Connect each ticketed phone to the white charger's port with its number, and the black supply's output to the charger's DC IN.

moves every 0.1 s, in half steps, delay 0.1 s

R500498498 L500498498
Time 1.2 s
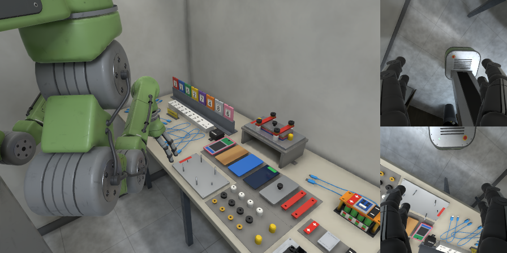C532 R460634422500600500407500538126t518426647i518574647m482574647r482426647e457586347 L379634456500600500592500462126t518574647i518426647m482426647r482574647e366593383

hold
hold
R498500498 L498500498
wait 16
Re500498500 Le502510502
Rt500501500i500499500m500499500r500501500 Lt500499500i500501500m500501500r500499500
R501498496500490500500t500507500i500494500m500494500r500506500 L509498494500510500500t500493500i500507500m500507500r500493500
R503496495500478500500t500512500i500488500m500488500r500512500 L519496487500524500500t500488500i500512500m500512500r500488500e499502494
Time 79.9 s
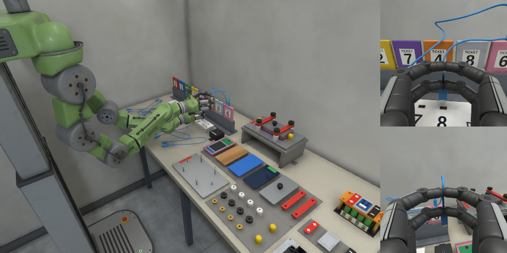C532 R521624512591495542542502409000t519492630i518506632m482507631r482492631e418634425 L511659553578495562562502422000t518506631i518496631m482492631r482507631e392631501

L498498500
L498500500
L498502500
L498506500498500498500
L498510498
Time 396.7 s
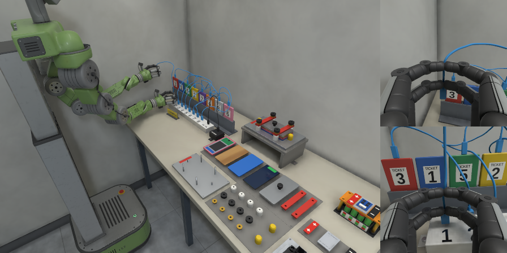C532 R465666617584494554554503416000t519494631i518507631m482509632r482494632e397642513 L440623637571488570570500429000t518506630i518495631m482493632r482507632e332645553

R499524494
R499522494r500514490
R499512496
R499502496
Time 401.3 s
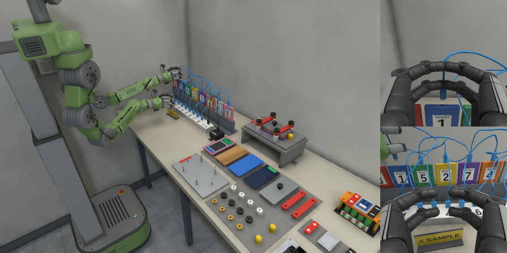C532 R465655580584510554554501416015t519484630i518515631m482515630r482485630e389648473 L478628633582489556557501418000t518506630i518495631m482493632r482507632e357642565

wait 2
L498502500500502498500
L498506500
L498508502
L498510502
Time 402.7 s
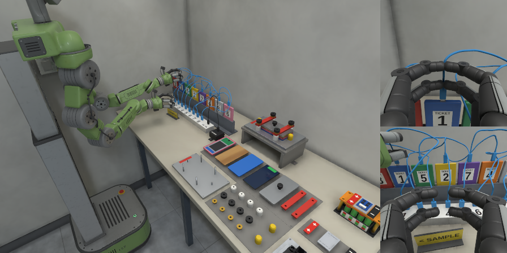C532 R465655580584510554554502416015t519484630i518515631m482515630r482485630e389648473 L478632634582488555556500417000t518506630i518495631m482493632r482507632e357645565

hold
hold
L496512497
R500498498 L495520497500498498500
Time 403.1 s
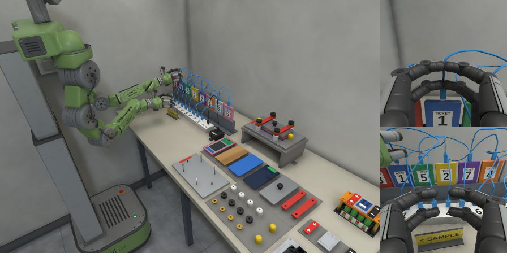C532 R465655580584510554554502416015t519484630i518515631m482515630r482485630e389648474 L478632634582488555556500417000t518506630i518495631m482493632r482507632e357645565

L495528497
L495534497
L496534497
hold
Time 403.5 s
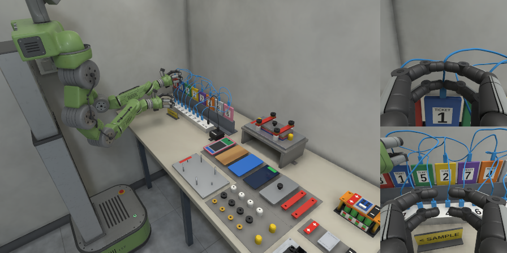C532 R465655580584510554554502416015t519484630i518515631m482515630r482485630e389648474 L477634633582486556556500417000t518506630i518495631m482493632r482507632e357649565

L498522500
L498520500
L498508500
L500498500
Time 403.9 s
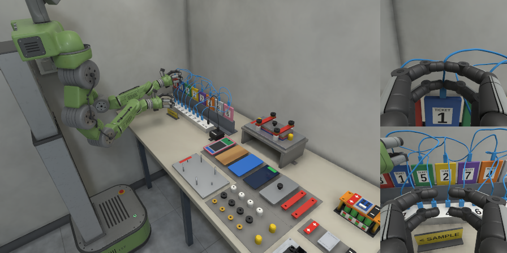C532 R465655580584510554554502416015t519484630i518515631m482515630r482485630e389648474 L477634633582486556556500417000t518506630i518495631m482493632r482507632e357649565

L500496500
L498496500
L496496497
hold
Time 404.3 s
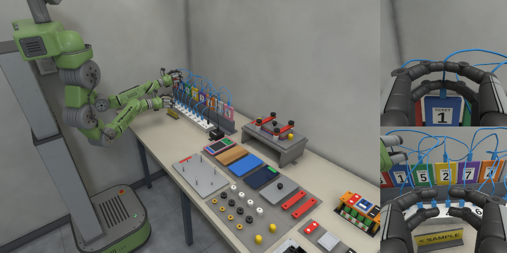C532 R466655581584510554554502416015t519484630i518515631m482515630r482485630e389648473 L477634634582487556556500417000t518506630i518495631m482493632r482507632e357647565

hold
hold
Lt500493495i500512492m500514490r500486490
Lt500502498i500501496m500503495r500497495
L498498500t500515501i500484499m500487498r500513498
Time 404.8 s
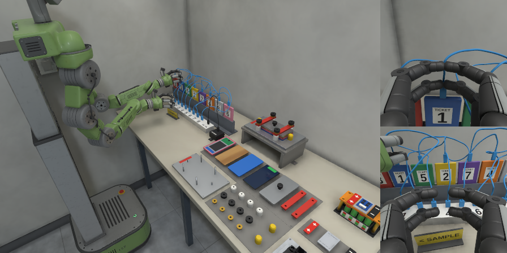C532 R466655580584510554554502416015t519484630i518515631m482515630r482485630e389648473 L477634634582487556556500417000t518506630i518495631m482493632r482507632e357647565

Lt500523501i500475500m500478499r500522499
Lt500522501i500474501m500476501r500523501
Lt500512500i500485501m500486501r500514501
L498500498t500503500i500495500
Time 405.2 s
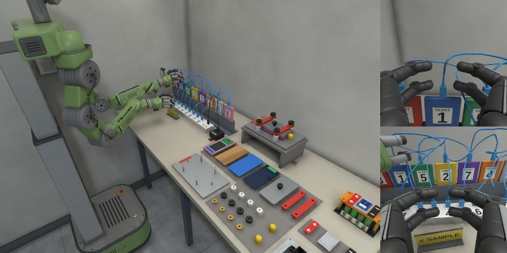C532 R465655580584510554554502416015t519484630i518515631m482515630r482485630e389648473 L477634634582487556556500417042t518529631i518472630m482472631r482527631e357647565

Lm500499500
hold
hold
L496500497
L491500494
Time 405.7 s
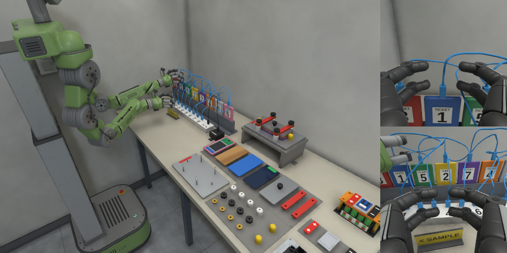C532 R466655580584510554554502416015t519484630i518515631m482515630r482485630e389648473 L477634634582487556556500417045t518530631i518469631m482470631r482530631e357648565

L482500488
L466498479
L445498471
L419498465
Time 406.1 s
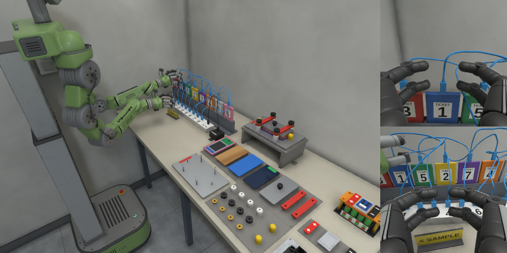C532 R466655580584510554554502416015t519484630i518515631m482515630r482485630e389648473 L474634632582487556556500417045t518530631i518469631m482470631r482530631e353648563

L401498466
L390498470
L393496476
L416496483
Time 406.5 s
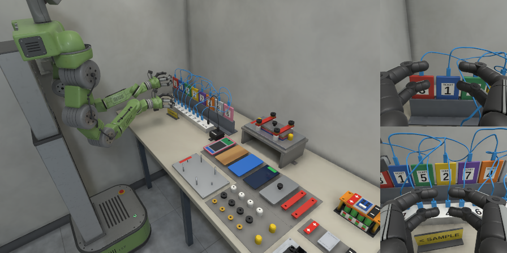C532 R465655580584510554554502416015t519484630i518515631m482515630r482485630e389648473 L455635625582488556556500417045t518530631i518469631m482470631r482530631e335648555

L445496489
L475498495
hold
hold
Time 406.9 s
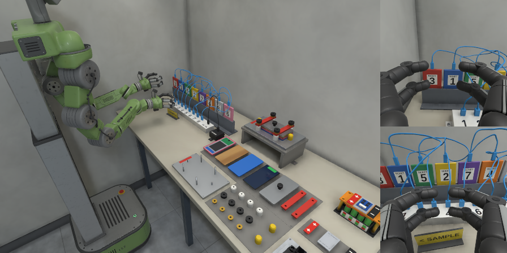C532 R465655580584510554554502416015t519484630i518515631m482515630r482485630e389648474 L443634622582487556556500417045t518530631i518469631m482470631r482530631e325646549

hold
hold
hold
L498498500
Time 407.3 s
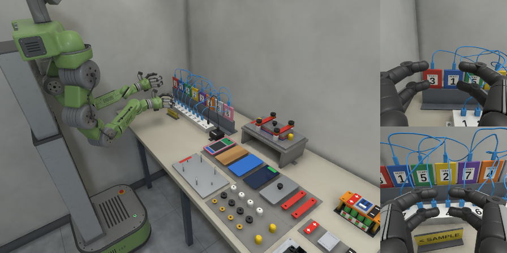C532 R466655580584510554554502416015t519484630i518515631m482515630r482485630e389648474 L443634622582487556556500417045t518530631i518469631m482470631r482530631e325647549

hold
hold
L498498498
hold
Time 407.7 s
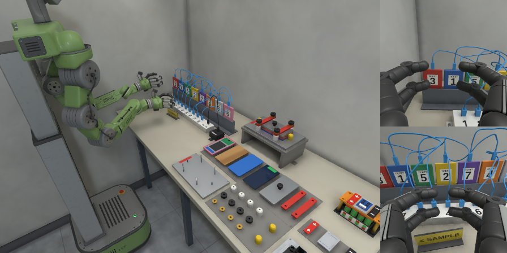C532 R466655580584510554554502416015t519484630i518515631m482515630r482485630e389648474 L443634623582487556556500417045t518530631i518469631m482470631r482530631e325647549

hold
hold
hold
hold
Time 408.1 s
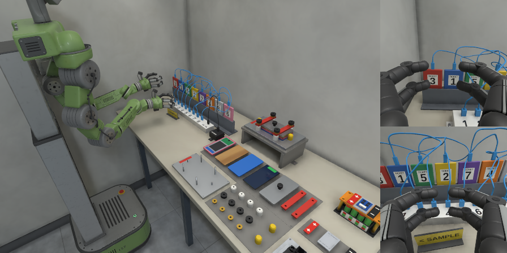C532 R466655580584510554554502416015t519484630i518515631m482515630r482485630e389648474 L443634623582487556556500417045t518530631i518469631m482470631r482530631e325647549

done
